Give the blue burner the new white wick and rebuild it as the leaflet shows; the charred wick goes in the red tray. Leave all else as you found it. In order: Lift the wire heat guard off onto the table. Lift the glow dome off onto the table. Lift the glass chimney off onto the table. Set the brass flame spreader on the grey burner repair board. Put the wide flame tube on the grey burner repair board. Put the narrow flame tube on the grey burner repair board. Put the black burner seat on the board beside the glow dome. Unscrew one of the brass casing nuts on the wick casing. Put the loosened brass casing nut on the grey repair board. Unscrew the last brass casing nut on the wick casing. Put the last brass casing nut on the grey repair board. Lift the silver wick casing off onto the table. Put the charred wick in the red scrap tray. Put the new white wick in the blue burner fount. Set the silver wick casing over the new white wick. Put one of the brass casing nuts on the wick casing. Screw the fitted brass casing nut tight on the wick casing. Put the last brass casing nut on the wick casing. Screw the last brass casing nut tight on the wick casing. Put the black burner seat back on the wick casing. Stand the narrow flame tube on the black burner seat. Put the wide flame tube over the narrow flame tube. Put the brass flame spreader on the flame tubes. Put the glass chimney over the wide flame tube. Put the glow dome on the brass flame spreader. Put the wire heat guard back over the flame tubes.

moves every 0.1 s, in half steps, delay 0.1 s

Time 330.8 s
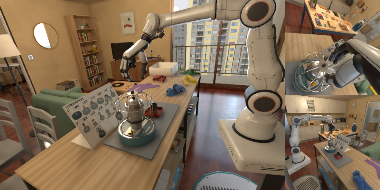C524 R491556441499600500404499473051t522530677i534602678m509602678r486558592l470555584e611494402

R599500554r500499501
R599502554
R598502553l500500501
R590500549
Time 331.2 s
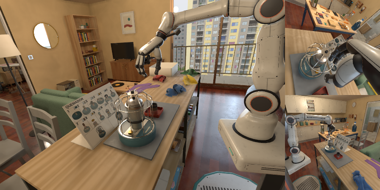C524 R512556452498600500404498473050t522530677i534602678m509602678r486557594l470555584e621492397

R568500538
R545502525
R522502512
hold
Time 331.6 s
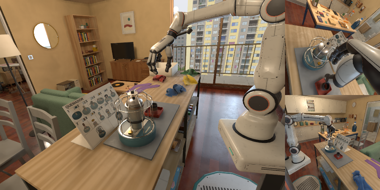C524 R524556460499600500404499473050t522530677i534602678m509602678r486557594l470555585e623492396

hold
hold
hold
hold
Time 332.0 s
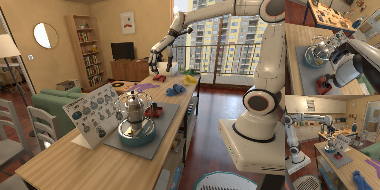C524 R525556460500600500404500473050t522530677i534602678m509602678r486557594l470555585e623492396

R501500499
hold
hold
hold
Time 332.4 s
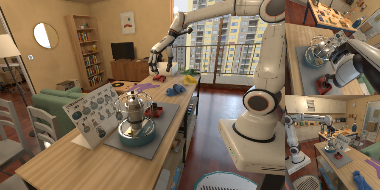C524 R525556460500600500404500473050t522530677i534602678m509602678r486557594l470555585e623492396

hold
hold
hold
hold
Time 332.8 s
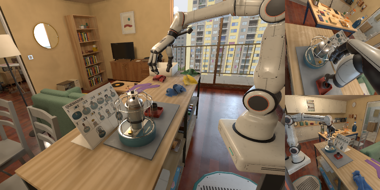C524 R525556460500600500404500473050t522530677i534602678m509602678r486557594l470555585e623492396

done
